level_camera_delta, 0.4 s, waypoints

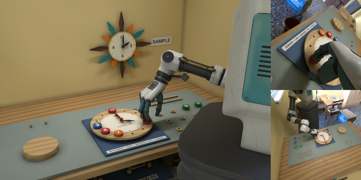R 66 522 1042, 0 100 0, -80 0 -59, 36, tips 15 21 124, 24 72 125, 6 72 125, -10 40 66, -22 39 59. Base. Camera 590, 0 37 93, 100 0 0

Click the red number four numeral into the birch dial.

R502514500499500499503t500500500i500503500m500502501l500500500 B500500500
